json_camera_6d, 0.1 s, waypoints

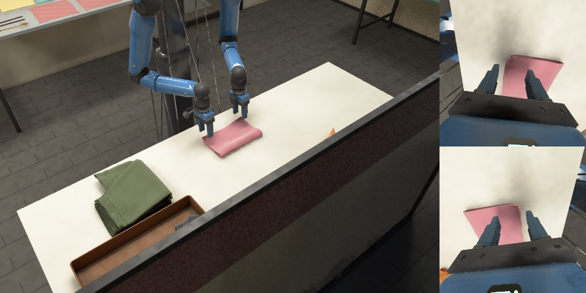R -65 -70 1781, 7 77 63, -63 -46 63, 56. L 102 -165 1878, 7 77 63, 62 46 -63, 56. Base. Camera 1246, 0 -72 -69
{"right": {"position": [-0.065, -0.070, 1.781], "rotation": [-0.775, 0.438, -0.457, -0.629, -0.458, 0.628], "gripper": 0.056}, "left": {"position": [0.102, -0.165, 1.878], "rotation": [0.780, -0.438, 0.447, 0.622, 0.463, -0.631], "gripper": 0.056}, "base": [0.000, 0.000, 0.000]}

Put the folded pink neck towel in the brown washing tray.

{"right": {"position": [-0.064, -0.074, 1.776], "rotation": [-0.775, 0.437, -0.457, -0.630, -0.468, 0.620], "gripper": 0.056}, "left": {"position": [0.103, -0.168, 1.874], "rotation": [0.780, -0.437, 0.448, 0.623, 0.472, -0.623], "gripper": 0.056}, "base": [0.001, 0.000, 0.000]}
